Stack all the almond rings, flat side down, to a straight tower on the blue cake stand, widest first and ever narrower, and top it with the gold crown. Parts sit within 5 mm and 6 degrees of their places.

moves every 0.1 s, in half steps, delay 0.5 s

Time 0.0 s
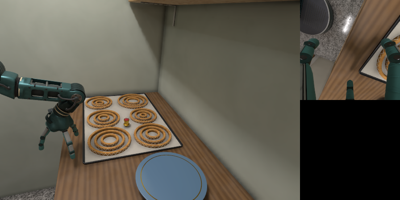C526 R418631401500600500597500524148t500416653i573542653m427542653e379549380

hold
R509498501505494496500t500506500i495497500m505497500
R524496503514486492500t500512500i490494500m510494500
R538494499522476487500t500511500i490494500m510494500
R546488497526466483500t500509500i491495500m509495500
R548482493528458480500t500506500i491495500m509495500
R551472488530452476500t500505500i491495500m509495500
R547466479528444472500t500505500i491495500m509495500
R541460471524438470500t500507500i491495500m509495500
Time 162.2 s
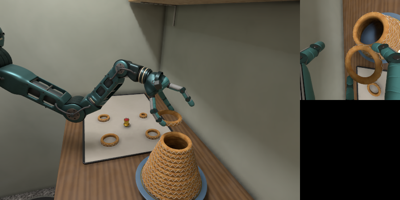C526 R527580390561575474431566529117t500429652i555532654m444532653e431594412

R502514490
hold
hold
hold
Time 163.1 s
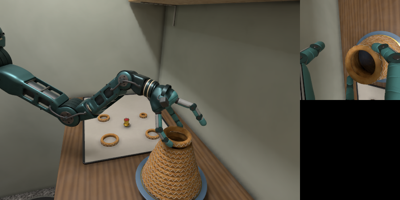C526 R531583369560574470433567532117t500429652i555532654m444532653e432591401

hold
R503508499
R504516500
R503520499
R500514500
R500508500
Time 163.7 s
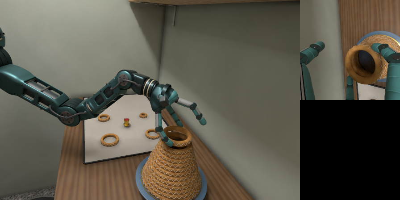C526 R531583369560574470433567532117t500429652i555532654m444532653e432591401

hold
hold
hold
Ri497498500m503498500
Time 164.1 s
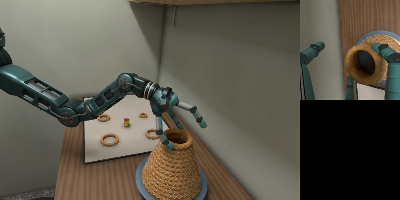C526 R532586369560574470433567532117t500429652i555532654m444532653e431592401

Ri500500501m500500501
Rt500499500i501500500m499500500
Rt500498500i501501500m499501500
Rt500497500i502501500m498501500
Rt500496500i503501500m498501500
Rm497502500
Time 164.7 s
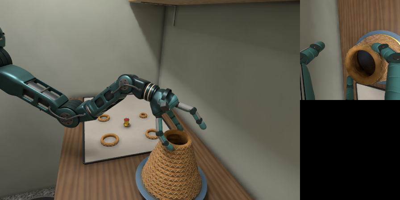C526 R532587369560574470433567532118t500429652i556532654m443533653e431592401

Rt500501500i503502499m496502500
Ri503502499
Ri503502499
Rt500501500
Rt500501500
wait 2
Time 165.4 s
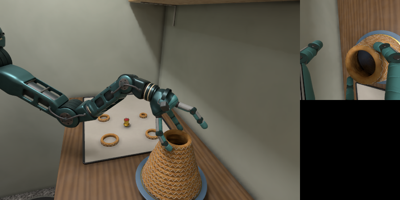C526 R532587369560574470433567532127t500425652i560534654m439535653e431592401

R499490502
R497472501
R486464512502502501500
R464478530505502504500
R442502550505504509500
R428526563504504510500
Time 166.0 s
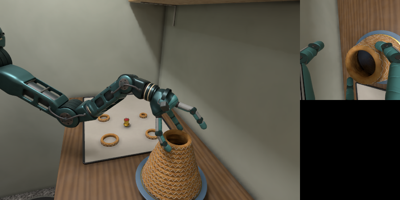C526 R532586369560574470433567533128t500427652i562536653m438536653e431592401

R422540567504504510500
R421546569505504513500
R422548567505504513500
R422550567506504511500
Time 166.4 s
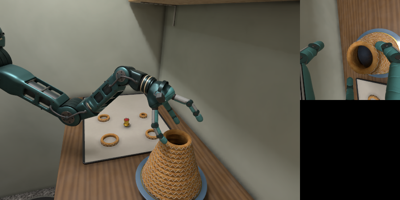C526 R527582373558576471432565535128t500427652i562536653m438536653e432591402

R423554565506504511500
R423556565505502513500
R425560566505502513500
R426562562506502511500
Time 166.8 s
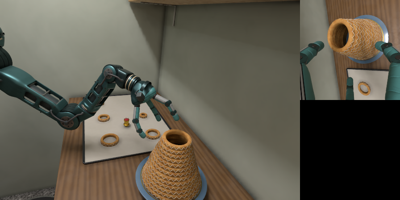C526 R509591389551582472428558539128t500427652i562536653m438536653e424604412

R429564561506500511500
R429566561506498511500
R430566560506498511500
R430564558504500510500
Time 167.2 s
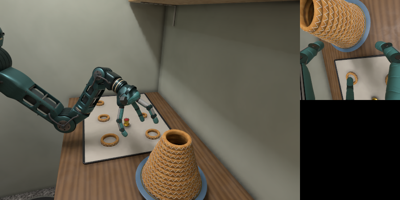C526 R495600401545586475425552542128t500427652i562536653m438536653e417611418

R437560552504500510500
R448554546505500509500
R463546532504498506500
R479536519
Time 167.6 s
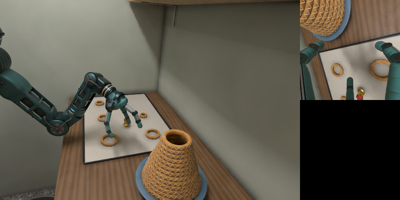C526 R478616415538590479422544544128t500427652i562536653m438536653e402622424

R490524509
R497512503
hold
hold
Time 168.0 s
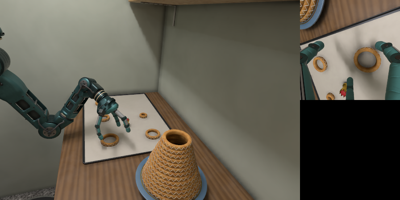C526 R467627425533592482419538545128t500427652i562536653m438536653e390628426

R500512500t500504500i499499499m501499499
R500522500t500506500i497498499m503498499
R501530498i496498500
R501530498t500503500i496498500m504498500
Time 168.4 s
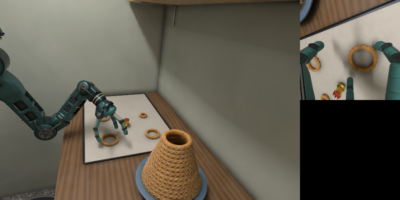C526 R465630426533593482419538545128t500427652i562536653m438536653e388629425

R499526497t500502500
R498518499t500499501i496498501m504498501
R500510500t500508501i487493501m513492501
Rt500500501i498499500m502499500
R500500500t500500499i503502500m498501500
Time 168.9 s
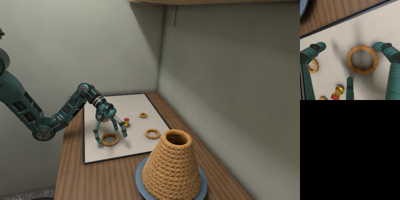C526 R465634425533593482419538545120t500432652i559534652m440534652e386630424

Rt500497499i507504499m494503499
Ri490495500m510494500
Ri487492500m513492500
Ri487493500m513493500
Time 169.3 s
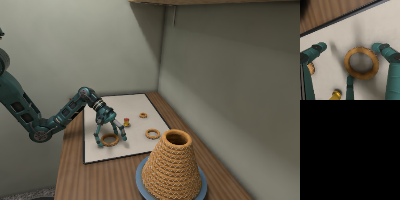C526 R465638425533593482419538545105t500437653i551530653m448530653e383631423

Ri487493499m513493499
hold
hold
Ri488493500
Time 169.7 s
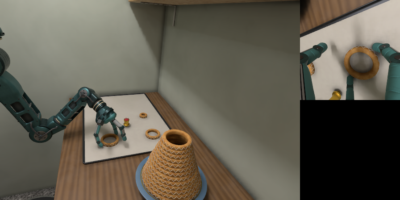C526 R465638425533593482419538545106t500434652i551530653m449530653e383631423

hold
Rm512493500
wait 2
R500482500
R503462499
R513442490
R526432478499502502500
R544428462
R558428450
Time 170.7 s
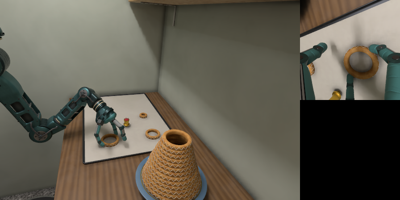C526 R465638425533593482419538545104t500434652i550529653m451529653e384631424

R564430444
R566428445501502498500
R565430447
R564430446
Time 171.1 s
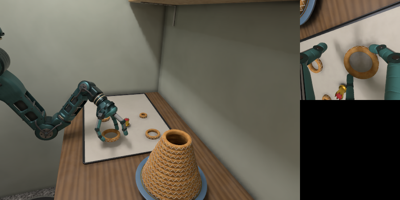C526 R469626422532593482419537545104t500434652i550529653m451529653e395626425

R564430446500502500500
R566428445
R566432445
R567434443
